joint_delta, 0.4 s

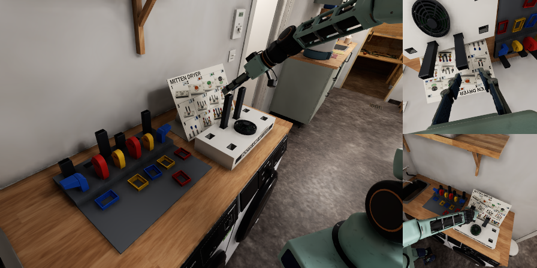R joints 22 23 23 98 28 31 -58, 663 72 281, 53 36 -76, -57 82 0, 52. Torso joints 425. Base. Camera -52 450 604, 76 -29 -58, -29 -95 9

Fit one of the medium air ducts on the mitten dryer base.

R339535443455417463655500
